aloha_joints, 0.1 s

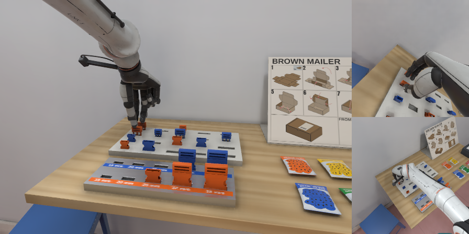R joints 14 25 89 1 32 -21, 766 -134 72, 3 -1 -100, 99 -13 4, 23, tips 22 44 176, 34 89 178, 9 89 178, -14 57 94, -31 56 84. Torso joints 345. Base. Camera 3 -318 318, 95 7 -30, 7 -100 -1
[0.239, 0.439, 1.549, 0.011, 0.555, -0.366, 0.17, 0.022, 0.044, 0.176, 0.034, 0.089, 0.178, 0.009, 0.089, 0.178, -0.014, 0.057, 0.094, -0.031, 0.056, 0.084, 0.345, 0.000, 0.000, 0.000]

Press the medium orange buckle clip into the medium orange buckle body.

[0.241, 0.438, 1.551, 0.015, 0.553, -0.370, 0.17, 0.022, 0.044, 0.176, 0.034, 0.089, 0.178, 0.009, 0.089, 0.178, -0.014, 0.057, 0.093, -0.030, 0.056, 0.084, 0.345, 0.000, 0.000, 0.000]
